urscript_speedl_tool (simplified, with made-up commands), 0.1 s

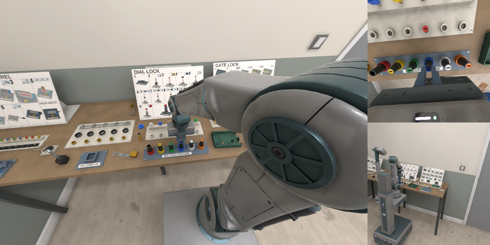R -13 488 343, -1 100 1, 99 1 13, 13. Base. Head -7 46. Camera 562, 0 72 69, 100 0 0

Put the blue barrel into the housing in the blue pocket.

speedl(in_tool([0.000, 0.000, 0.000, 0.00, 0.00, 0.00]), a=5)
rq_move(253)
set_base([0.000, 0.000, 0.00])
set_head([0.00, 0.00])
